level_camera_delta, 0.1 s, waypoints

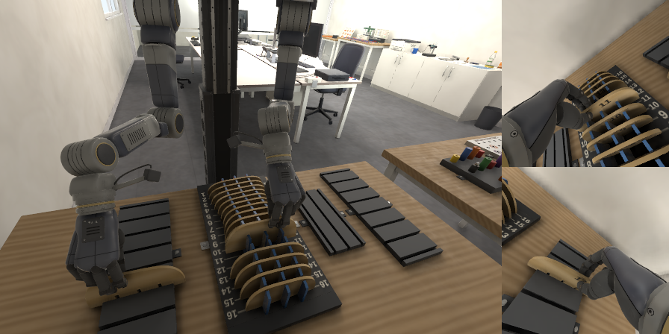R -230 446 239, 2 100 -5, 29 -6 -95, 14, tips 15 32 124, 24 61 126, 7 61 125, -10 40 66, -21 39 59. L 80 409 365, -3 99 -10, -28 8 96, 1, tips 15 -38 124, 24 -54 125, 6 -53 126, -10 -42 56, -22 -42 51. Base. Camera 517, 4 58 82, 100 -6 0

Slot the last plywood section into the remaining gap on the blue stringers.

R500500500500500500501t499500500i500500500m500500500r500500500l500500500 L501526500513500505499t500483494i498507497m499509496r499500501l501501501 B500500500
